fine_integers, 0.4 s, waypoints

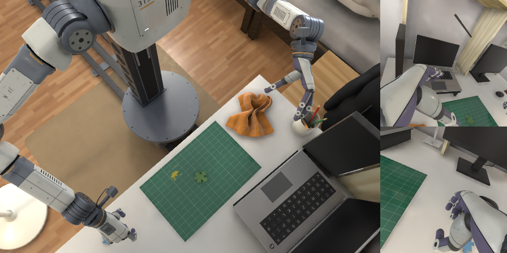R 457 -463 54, 0 26 -97, 100 -8 -2, 29, tips 16 16 107, 16 77 108, 6 44 74, -9 41 66, -21 39 59. L 525 125 317, 0 -84 -54, -100 1 -3, 96, tips 15 12 123, 21 -106 124, 4 -106 125, -13 -107 122, -28 -104 102. Base. Camera 581 -301 1092, -23 21 -95, 66 75 1
45669,-46293,5372,-21603,-19925,-2650,2940,1643,1621,10725,1595,7736,10772,631,4389,7396,-946,4053,6597,-2121,3898,5933,52486,12465,31696,15960,-16439,9014,9600,1503,1198,12309,2112,-10565,12424,395,-10618,12530,-1257,-10691,12154,-2814,-10437,10222,0,0,0

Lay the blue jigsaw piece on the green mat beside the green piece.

44326,-54706,3906,-20643,-20823,-2484,2951,1639,1615,10730,1590,7748,10776,632,4395,7365,-947,4055,6611,-2124,3878,5886,52482,12454,31707,15961,-16443,9013,9600,1503,1195,12310,2112,-10563,12425,395,-10616,12531,-1257,-10692,12153,-2814,-10436,10223,-10,1,0
